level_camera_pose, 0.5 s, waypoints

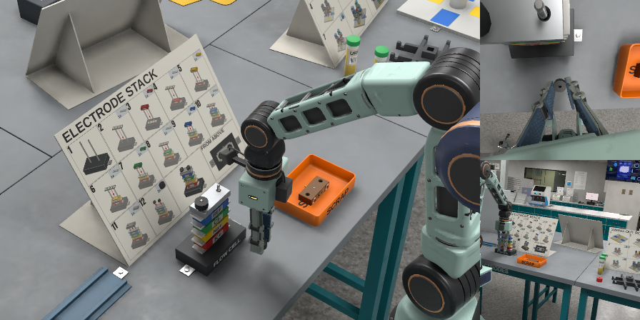R 50 1118 1027, 0 100 0, 41 0 91, 24. Base. Camera 1182, 1 67 75, 100 -1 0
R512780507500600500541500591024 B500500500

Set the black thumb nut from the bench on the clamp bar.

R512757507500600500459500591016
